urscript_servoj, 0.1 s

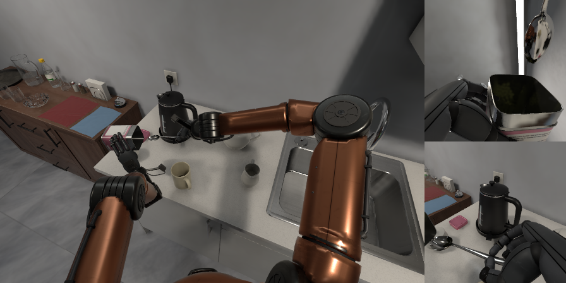R joints 41 51 56 109 63 -34 -50, 590 -111 251, 24 63 -74, 86 -49 -15, 1, tips 15 27 90, 16 43 92, 6 37 57, -9 35 51. L joints -19 92 -22 70 31 -111 4, 658 73 238, 98 15 13, 15 -20 -97, 68, tips 13 7 104, 18 -74 106, 3 -75 106, -10 -73 102. Torso joints 299. Camera 55 -31 779, 64 -26 -72, -37 -93 0
servoj([0.7211, 0.8857, 0.9809, 1.8992, 1.0920, -0.6006, -0.8706]) # right
rq_move(253) # right
set_thumb([0.015, 0.027, 0.090]) # right
set_index([0.016, 0.043, 0.092]) # right
set_middle([0.006, 0.037, 0.057]) # right
set_ring([-0.009, 0.035, 0.051]) # right
servoj([-0.3303, 1.6074, -0.3814, 1.2268, 0.5413, -1.9443, 0.0770]) # left
rq_move(38) # left
set_thumb([0.013, 0.007, 0.104]) # left
set_index([0.018, -0.074, 0.106]) # left
set_middle([0.003, -0.075, 0.106]) # left
set_ring([-0.010, -0.073, 0.102]) # left
set_torso([0.299])

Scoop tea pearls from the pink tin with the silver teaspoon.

servoj([0.6057, 0.8856, 0.9384, 1.8440, 1.1824, -0.6785, -0.9230]) # right
set_thumb([0.015, 0.030, 0.089]) # right
set_index([0.016, 0.040, 0.090]) # right
set_middle([0.005, 0.037, 0.058]) # right
set_ring([-0.008, 0.035, 0.051]) # right
servoj([-0.3299, 1.6069, -0.3820, 1.2270, 0.5409, -1.9459, 0.0779]) # left
rq_move(86) # left
set_thumb([0.012, -0.033, 0.104]) # left
set_index([0.017, -0.047, 0.102]) # left
set_middle([0.003, -0.060, 0.104]) # left
set_ring([-0.009, -0.067, 0.102]) # left
